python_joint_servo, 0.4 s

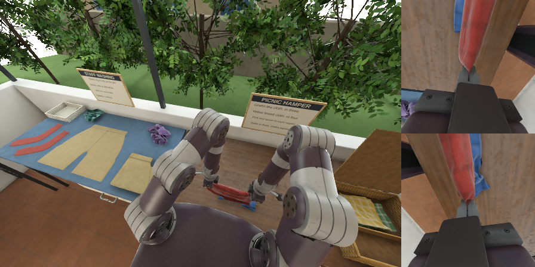R joints 1 30 36 118 -1 -5 -88, 314 -195 183, 0 0 -100, 100 -3 0, 6. L joints -28 47 7 128 -6 -3 -58, 318 50 184, 0 -1 -100, -100 3 0, 7. Torso joints 886. Base. Head 15 48. Camera 19 19 960, 64 17 -75, 26 -97 0
right.servo_j([0.022, 0.518, 0.636, 2.066, -0.016, -0.081, -1.543])
right.gripper.move(0.006)
left.servo_j([-0.492, 0.828, 0.126, 2.231, -0.104, -0.052, -1.006])
left.gripper.move(0.007)
torso.move(0.886)
base.move(0.000, 0.000, 0.000)
head.move(0.262, 0.839)

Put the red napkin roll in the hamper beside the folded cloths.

right.servo_j([0.023, 0.518, 0.635, 2.065, -0.019, -0.080, -1.541])
left.servo_j([-0.492, 0.828, 0.125, 2.231, -0.106, -0.052, -1.005])
left.gripper.move(0.006)
base.move(0.000, -0.009, 0.002)
